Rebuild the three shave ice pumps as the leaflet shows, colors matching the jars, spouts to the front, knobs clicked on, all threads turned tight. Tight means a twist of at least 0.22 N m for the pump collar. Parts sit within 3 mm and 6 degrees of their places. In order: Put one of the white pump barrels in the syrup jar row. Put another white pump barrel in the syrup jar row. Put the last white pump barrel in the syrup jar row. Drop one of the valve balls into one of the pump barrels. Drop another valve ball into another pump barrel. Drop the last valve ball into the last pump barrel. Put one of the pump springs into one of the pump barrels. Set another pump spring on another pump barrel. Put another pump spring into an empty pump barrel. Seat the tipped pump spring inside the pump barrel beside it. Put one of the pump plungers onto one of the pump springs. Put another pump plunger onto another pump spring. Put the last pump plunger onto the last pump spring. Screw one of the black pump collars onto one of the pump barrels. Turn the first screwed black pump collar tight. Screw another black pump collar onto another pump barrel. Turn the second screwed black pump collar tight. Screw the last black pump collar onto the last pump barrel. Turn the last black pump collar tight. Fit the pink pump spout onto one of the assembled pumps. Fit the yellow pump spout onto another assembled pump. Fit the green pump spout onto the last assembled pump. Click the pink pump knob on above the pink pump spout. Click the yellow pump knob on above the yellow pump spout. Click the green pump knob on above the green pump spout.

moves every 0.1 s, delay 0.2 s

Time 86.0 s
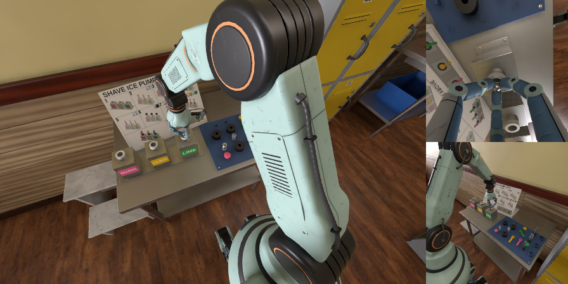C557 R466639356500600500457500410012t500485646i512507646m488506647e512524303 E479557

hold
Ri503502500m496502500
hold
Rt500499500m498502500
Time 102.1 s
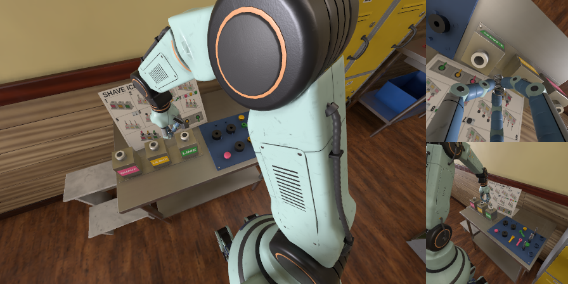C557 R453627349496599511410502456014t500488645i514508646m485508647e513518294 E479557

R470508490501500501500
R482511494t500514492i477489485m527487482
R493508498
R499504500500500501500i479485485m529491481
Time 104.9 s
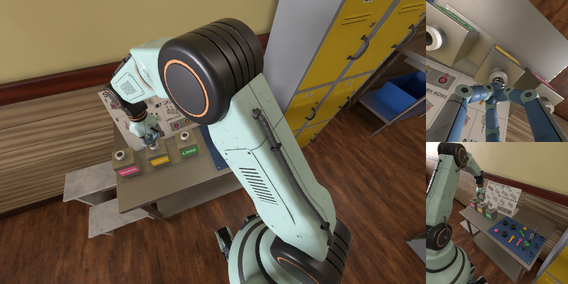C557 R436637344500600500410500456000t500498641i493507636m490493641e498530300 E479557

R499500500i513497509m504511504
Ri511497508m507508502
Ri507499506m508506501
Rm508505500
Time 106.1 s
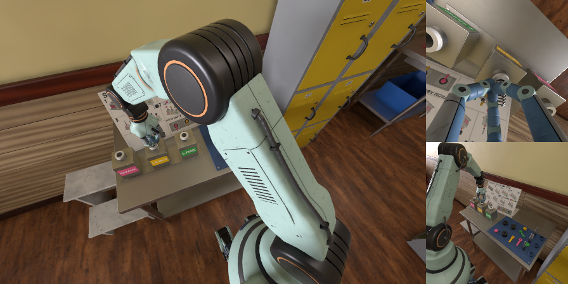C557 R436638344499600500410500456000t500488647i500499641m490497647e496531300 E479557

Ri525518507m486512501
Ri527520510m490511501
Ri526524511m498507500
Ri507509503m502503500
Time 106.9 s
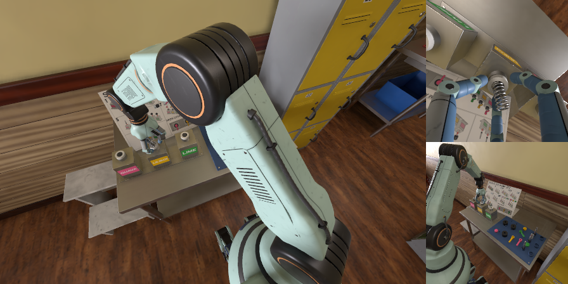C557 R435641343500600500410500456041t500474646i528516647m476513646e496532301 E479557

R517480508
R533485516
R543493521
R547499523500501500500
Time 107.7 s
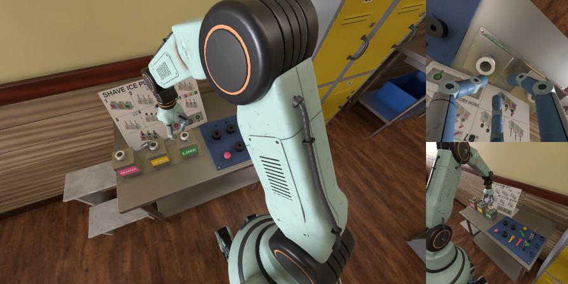C557 R461634356499600500410499457036t500474646i523513647m478513646e510524302 E479557

R547507523500501500500
R547506524
R547506523501501499500
R547507523
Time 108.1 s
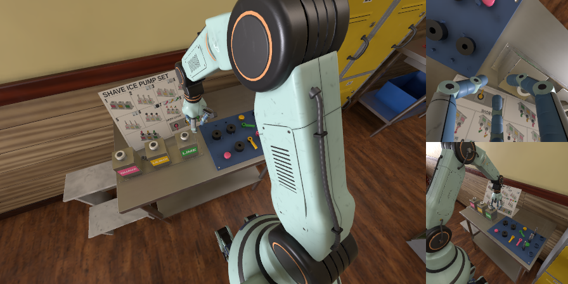C557 R482637366499600500409499458036t500474646i523513647m478513646e518523306 E479557

R547507523500501499500
R547507523
R548507523
R547507523501501499500
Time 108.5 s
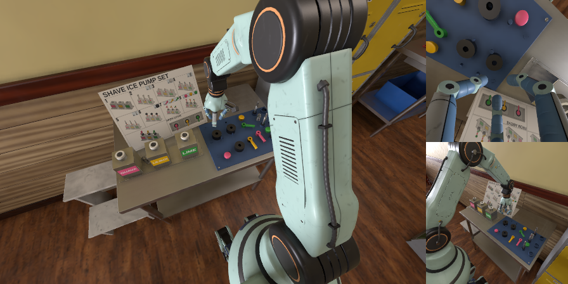C557 R502640377499600500409499459036t500474646i523513647m478513646e526524311 E479557

R547506524
R547507523500501500500
R547507523500501500500
R547507523
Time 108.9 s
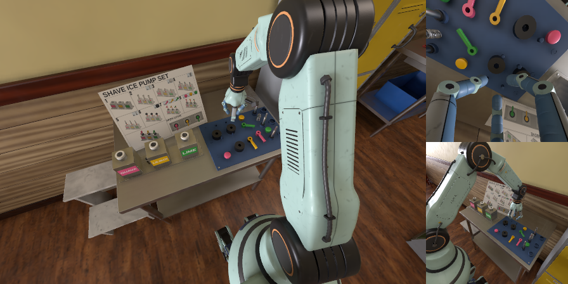C557 R523643387499600500408499460036t500474646i523513647m478513646e533527317 E479557

R547508523501501499500
R547510523
R545513523500501499500
R541515520
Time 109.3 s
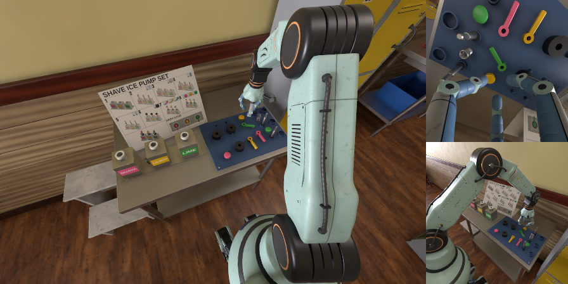C557 R544646398499600500408499461036t500474646i523513647m478513646e542533324 E479557

R530517515
R516517508501501500500
R506512503
hold
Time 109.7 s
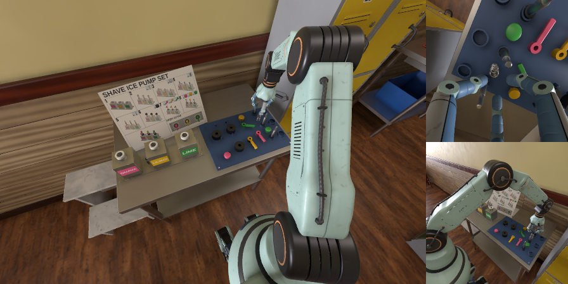C557 R558652405499600499408499462036t500474646i523513647m478513646e550543332 E479557

hold
R500507500500500499500
R500515500
R500519500500500499500
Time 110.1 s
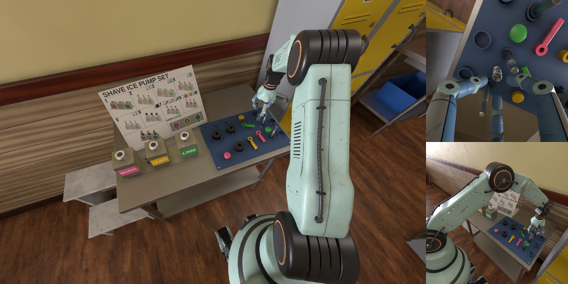C557 R560655406499600500407500463036t500474646i523513647m478513646e551544333 E479557

R500518500t500505500i496498500m504498500
R500513499
R500508500i496498500m504498500
R500504500t500505500i496497500m504497500
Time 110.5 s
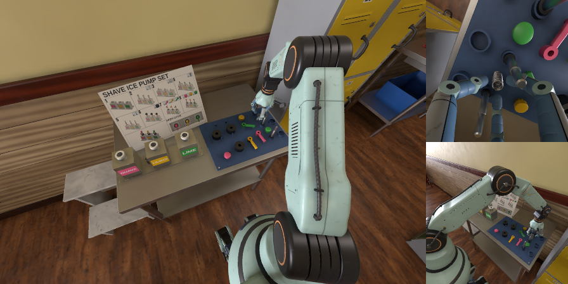C557 R560662406501600500407501463034t500475646i522513647m478513646e551548336 E479557

R500502500i496497500m504497500
Rt500505500i496497500m504497500
Rt500505500i495498500m504498500
Rt500505500i495498500m505498500
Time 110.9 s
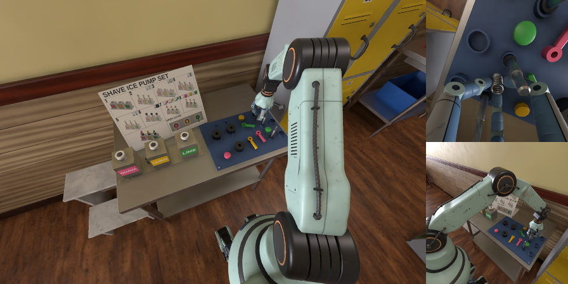C557 R560665406501600500407501463021t500482646i517509647m484509647e551549336 E479557

Rt500504498i494497497m506497497
R500499500t500510494i485491491m515491491
R498492499t500517490i477486484m523486484
R494483497t500518490i476487484m523487484
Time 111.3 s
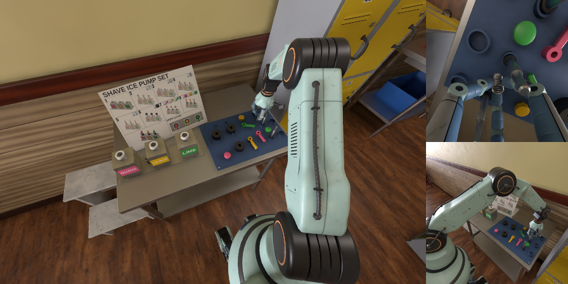C557 R560665406501600500407501463017t500484647i515509647m486508647e551549336 E479557

R483476490501500500500
R470473483501500501500m521487485
R461475479501500501500
R457478477501500501500
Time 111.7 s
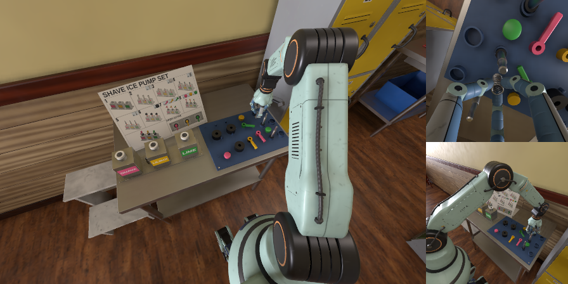C557 R557658404501600501407501463014t500485646i514507646m487508646e549544333 E479557

R455481476502500501500
R455482476
R455484476501500501500
R454485475501499501500
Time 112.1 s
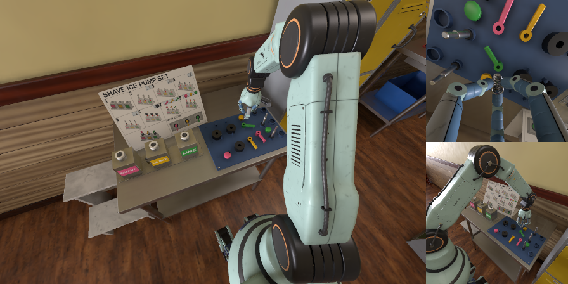C557 R536647393500600504407501463014t500485646i514507646m487508646e541531323 E479557

R454485475501499501500
R454484476501500501500
R454484476502500501500
R454485475502500501500
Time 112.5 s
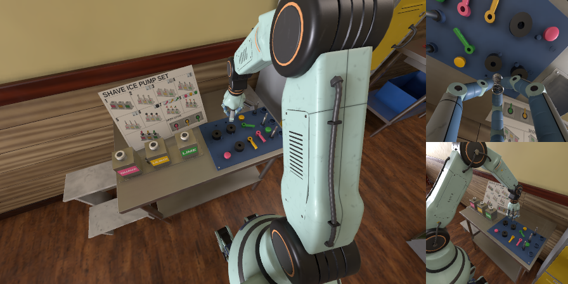C557 R516640382499600507407501462014t500485646i514507646m488508646e533523313 E479557

R454485475501500502500m520486486
R454484476501500502500
R455485476501500501500
R454487475501500501500
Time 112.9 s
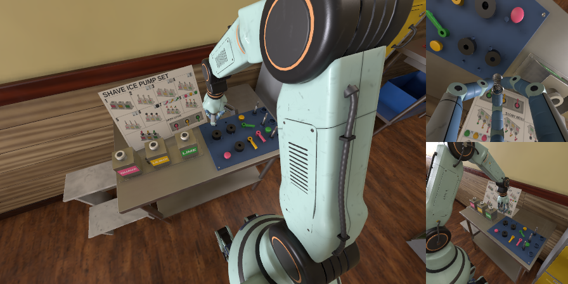C557 R496633371497599510407501462014t500485646i514507646m487508646e527518303 E479557

R454489476501500501500
R456492477502500501500
R465501481
R475507487
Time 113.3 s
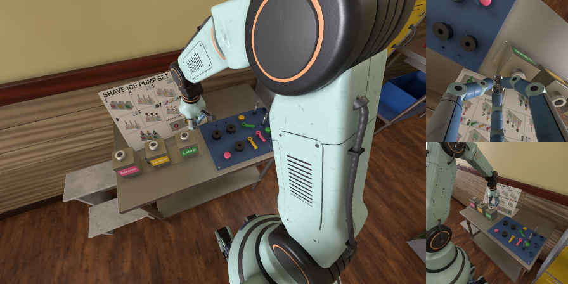C557 R476628360497599512407502463014t500485646i514507646m487508646e522515296 E479557

R487508494500500501500
R496506499
hold
hold
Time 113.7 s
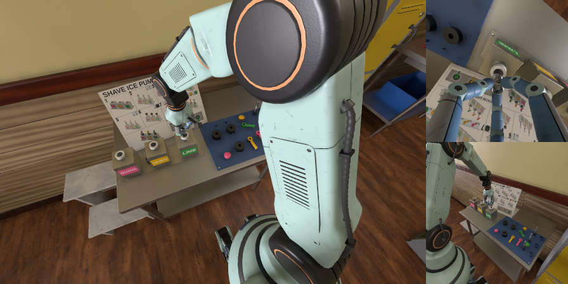C557 R467630355496599513407502463014t500485646i514507646m487508646e517516295 E479557

hold
R500501500500500501500i476489484m520486486
R500504500
R500505500
R500506499
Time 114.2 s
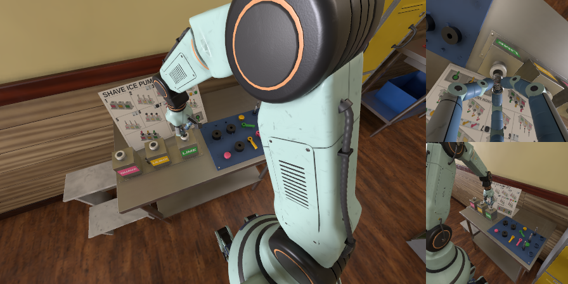C557 R466631355496599513407501463014t500485646i514507646m487507646e517517295 E479557

R500506499
R500505500
R501502500
R501501498
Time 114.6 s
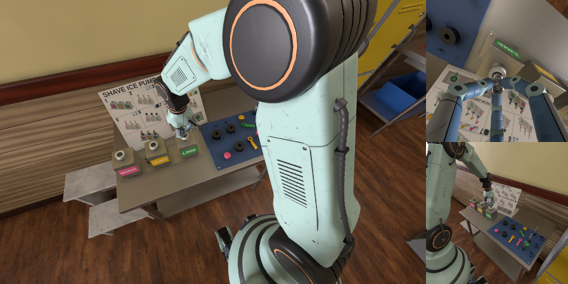C557 R466633355495599513407501463014t500485646i514508646m487507646e516517296 E479557

R500501498499500500500i478489486
R500501500498500499500
R500502502495500498500
R499503503493500498500
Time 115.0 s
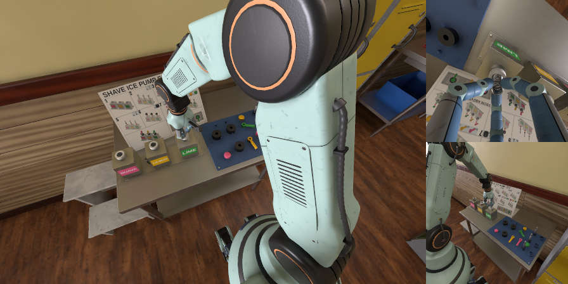C557 R467634354495599513407500463014t500485646i513508646m486507646e516517296 E479557

R498505504493500497500
R498505504494500497500
R499505502495500498500
R500505501
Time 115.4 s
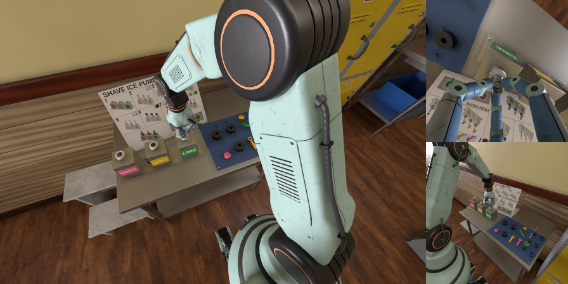C557 R466635355499600504407500463014t500485646i513508646m486507646e514521300 E479557

R500506500
R500508500
R499500500
Rt500518490i478488486m520489488
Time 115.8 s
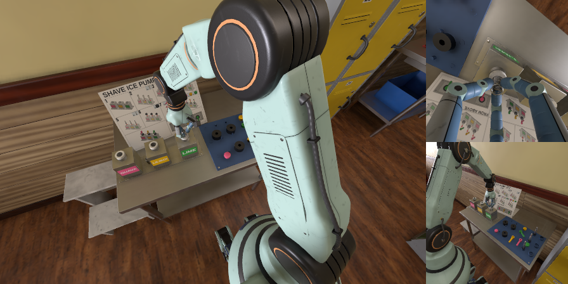C557 R466637356500600500407500463014t500485646i513507646m487506645e512523303 E479557

R499500500
hold
Ri479487486m522489487
hold
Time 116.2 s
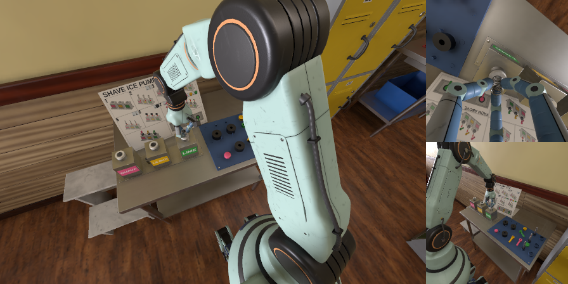C557 R466636356501600500407500463014t500485646i513508646m486506646e513523302 E479557

hold
R500504500
R500508500t500515492i482488489m519490489
R500509500t500507497i492495496m508496496
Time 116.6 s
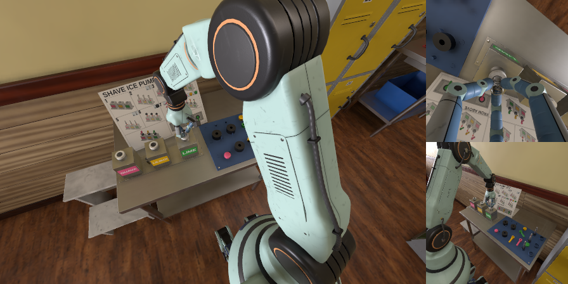C557 R466636356501600500407500463014t500485646i513508646m486506646e512523302 E479557

R499509500t500499500i500501500m499501500
Rt500498500i502503500m497502501
Rt500497500i503503500m496503501
Rt500493499i507504500m492506500
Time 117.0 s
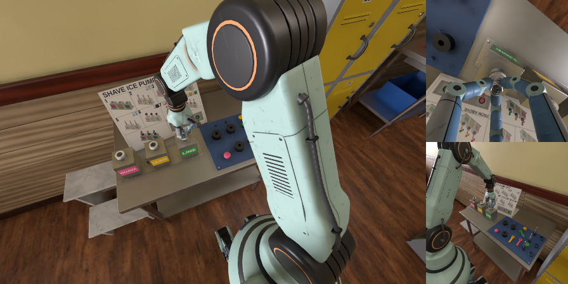C557 R466638356500600500407500463015t500483646i514507646m487506645e512523303 E479557

Rt500493500
Rm495504500
Ri502501501m498502501
hold
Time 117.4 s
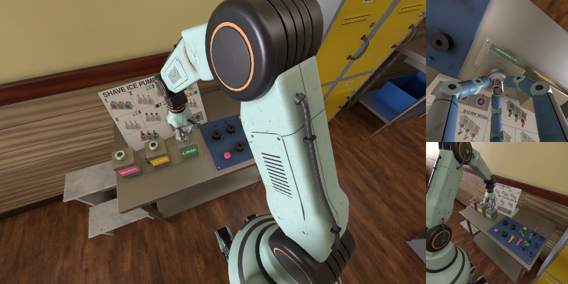C557 R466639356501600500407500463027t500478646i518511646m481510646e512524303 E479557

R500498500
R500495500
R500494500
R500494500500500501500
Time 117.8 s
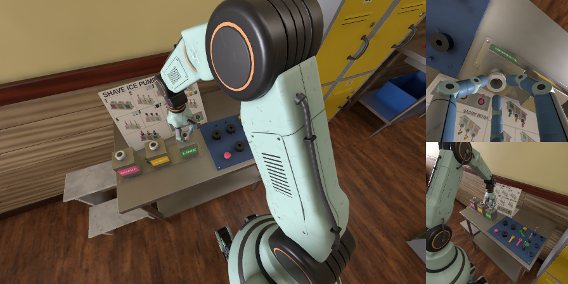C557 R466639356501600500407500463035t500474646i522513647m477513647e512524303 E479557

R500494500
R500494500
R500495500
R500495500
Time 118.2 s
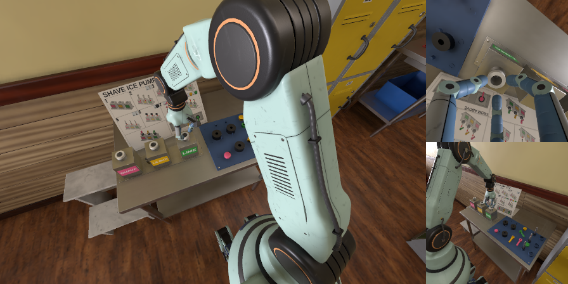C557 R466636356500600500407500463035t500474646i522513647m478513647e513522302 E479557

R500495500
R500494500
R500494500
R500494500
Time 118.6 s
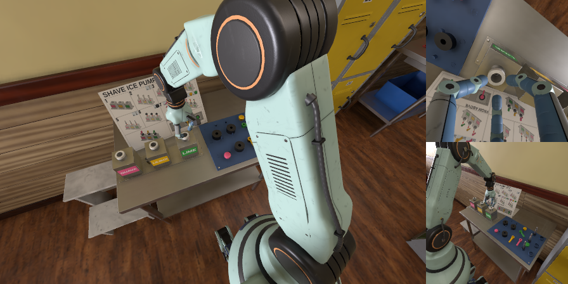C557 R466634356500600500407500463035t500474646i522513647m478513647e513522301 E479557

R500494500
R500495500
hold
hold
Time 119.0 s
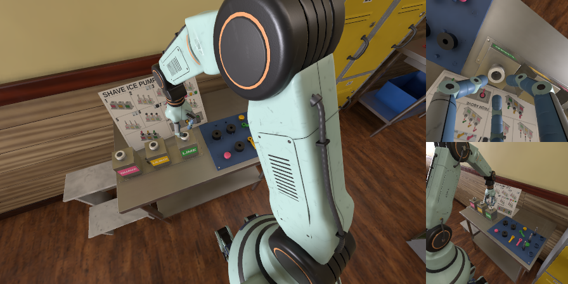C557 R466632356500600500407500463035t500474646i522513647m478513647e514521300 E479557

Rt500504500i495497500m505497500
hold
Rt500504500i495497500m505497500
Rt500504501i495497500m505497500
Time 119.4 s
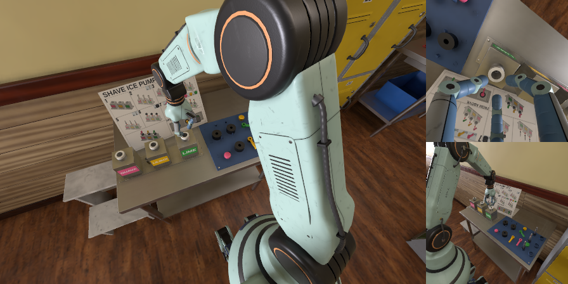C557 R466631356500600500407500463031t500476646i520512647m479512647e514521300 E479557

Rt500504501i495497500m505497500
Rt500505500i495497500m505497500
Rt500506500i495497500m505497500
Rt500506500i495497500m505497500
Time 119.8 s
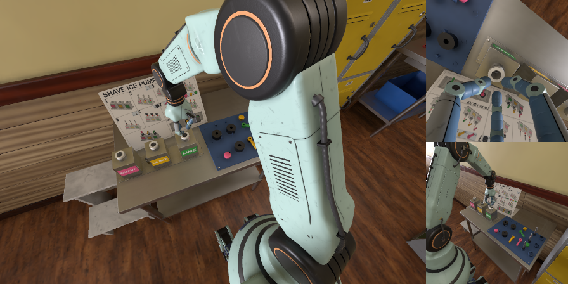C557 R466631356500600500407500463019t500481647i514508647m485508647e514521300 E479557

Rt500506500
Rt500503499i496497498m505498498
Rt500509495i489493493m512493493
R500502500t500501500i500500499m501500500
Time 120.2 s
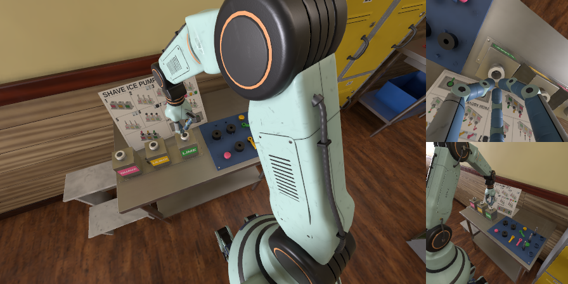C557 R466631356500600500407500463006t500488647i509505647m490505647e514521300 E479557

R500505500i502502501m498501501
R500506500
R500505500i501501501
R500505500
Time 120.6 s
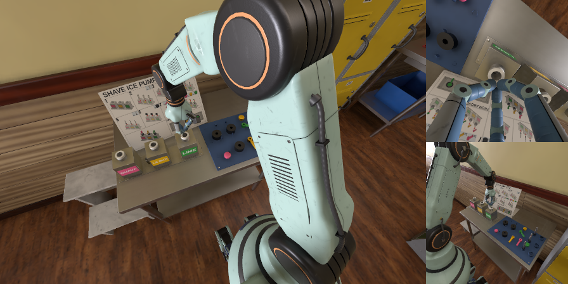C557 R466632356500600500407500463003t500490647i508505646m492504646e514521301 E479557

R500506500
R500506500
R500506500
R500506500
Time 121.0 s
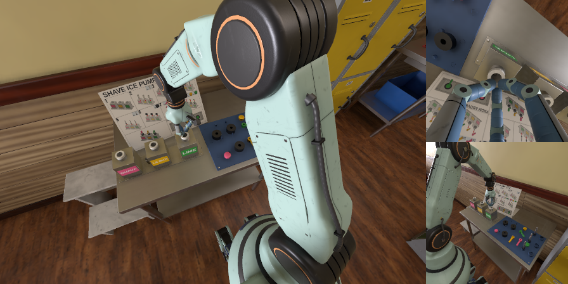C557 R466634356500600500407500463004t500490647i509505647m491505646e513522301 E479557

R500506500
R500505500
R500505500
R500506500
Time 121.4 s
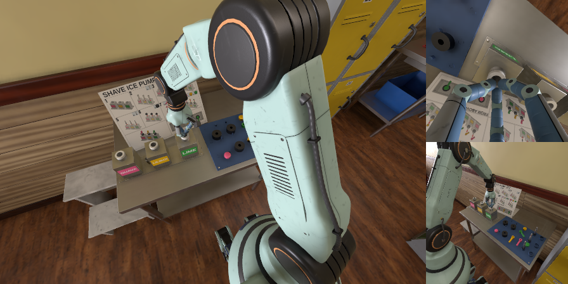C557 R466637356500600500407500463004t500490647i509505647m491505646e513523302 E479557

R500506500
R500504500
hold
hold
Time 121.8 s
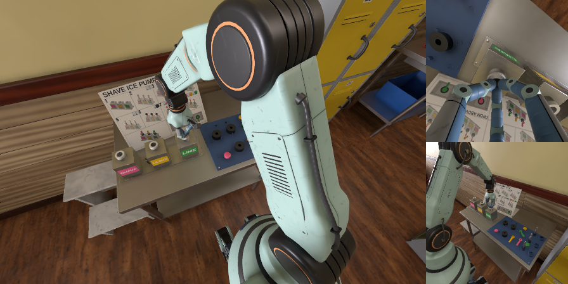C557 R466639356500600500407500463004t500490647i509505647m491505646e512524303 E479557

R500494500
R500489500
R500492500
hold
